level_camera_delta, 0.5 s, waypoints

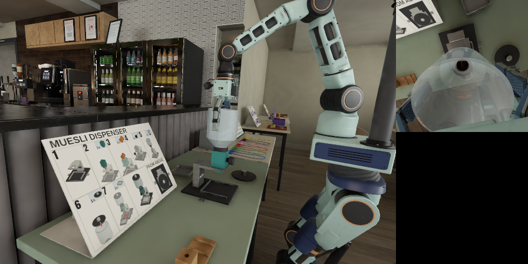R 99 115 763, 0 100 -1, 40 1 92, 138. Base. Camera 383, 1 17 98, 100 -5 0

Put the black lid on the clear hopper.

R563475476500500500500 B500500500
